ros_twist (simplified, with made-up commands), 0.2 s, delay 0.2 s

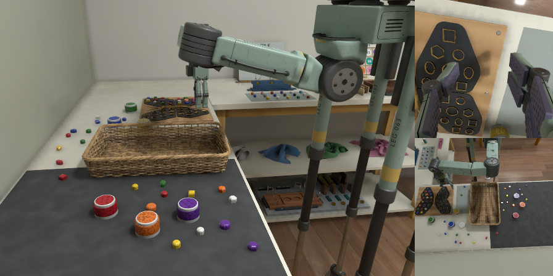R 422 -455 77, 0 0 -100, 14 99 0, 66. Base. Camera 868 635 437, -37 -84 -40, -92 40 0

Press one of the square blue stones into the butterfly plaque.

twist: {linear: {x: -0.002, y: 0.159, z: -0.001}, angular: {x: 0.01, y: 0.02, z: 0.14}}
gripper: {position: 0.027}
cmd_vel: {linear: {x: 0.000, y: 0.000}, angular: {z: 0.00}}
